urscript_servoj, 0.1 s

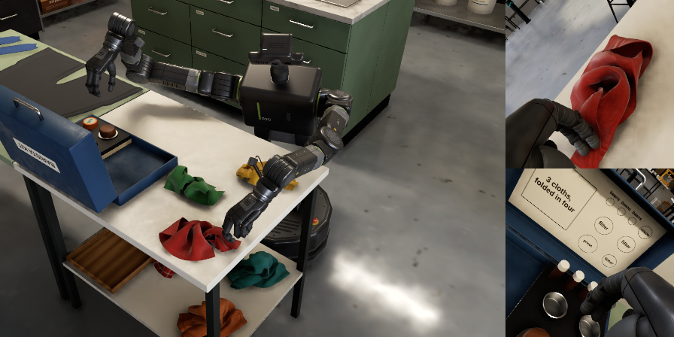R joints 151 81 -72 94 76 -106 24, 476 -528 201, 10 -4 -99, 93 -34 11, 40, tips 15 20 124, 23 74 126, 6 74 125, -10 40 66, -21 39 60. L joints 119 2 -56 26 75 -71 -22, 807 48 23, 4 -3 -100, -74 67 -5, 32, tips 15 -23 125, 23 -70 125, 7 -71 125, -10 -40 66, -22 -40 59. Torso joints 52. Base. Camera 1781 335 1044, -77 -20 -61, -28 96 3
servoj([2.6351, 1.4056, -1.2582, 1.6335, 1.3322, -1.8494, 0.4218]) # right
rq_move(149) # right
set_thumb([0.015, 0.020, 0.124]) # right
set_index([0.023, 0.074, 0.126]) # right
set_middle([0.006, 0.074, 0.125]) # right
set_ring([-0.010, 0.040, 0.066]) # right
set_little([-0.021, 0.039, 0.060]) # right
servoj([2.0687, 0.0408, -0.9760, 0.4480, 1.3110, -1.2410, -0.3864]) # left
rq_move(170) # left
set_thumb([0.015, -0.023, 0.125]) # left
set_index([0.023, -0.070, 0.125]) # left
set_middle([0.007, -0.071, 0.125]) # left
set_ring([-0.010, -0.040, 0.066]) # left
set_little([-0.022, -0.040, 0.059]) # left
set_torso([0.052])
set_base([0.000, 0.000, 0.0000])

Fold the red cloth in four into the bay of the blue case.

servoj([2.6356, 1.4045, -1.2581, 1.6335, 1.3324, -1.8500, 0.4227]) # right
set_index([0.023, 0.075, 0.125]) # right
servoj([2.0560, 0.0414, -0.9813, 0.4539, 1.3014, -1.2350, -0.3821]) # left
set_thumb([0.015, -0.024, 0.125]) # left
set_middle([0.006, -0.071, 0.125]) # left
set_little([-0.021, -0.039, 0.060]) # left
set_base([0.000, 0.000, -0.0003])
